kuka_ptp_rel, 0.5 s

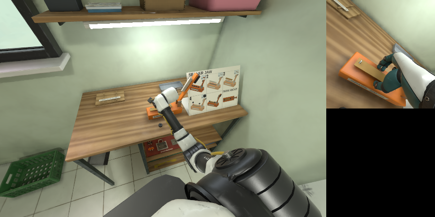R joints 20 17 98 6 -78 18, 540 -359 870, 4 -1 -100, 96 -29 4, 37, tips 15 21 125, 24 73 126, 7 73 125, -10 41 66, -21 39 60. Torso joints 348. Base. Head -34 45. Camera 76 -50 1449, 56 -39 -73, -56 -83 2

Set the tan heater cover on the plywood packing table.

GRIP(11.0)
SET_thumb({thumb_x 0.0, thumb_y 8.9, thumb_z 0.0})
SET_index({index_x -0.9, index_y -8.2, index_z 0.1})
SET_middle({middle_x 0.0, middle_y -8.5, middle_z -0.2})
